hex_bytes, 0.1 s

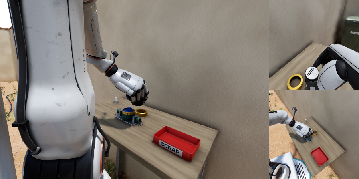R 26 194 635, 23 83 51, 91 1 -42, 26, tips 21 33 177, 22 100 178, 9 61 95, -14 58 85, -30 57 77. Camera 1099, 1 22 97, 100 -6 0

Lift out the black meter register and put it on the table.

8198FB88F7E17F783EE9C80080080080080080080080F7E28018087E37F980A7E9
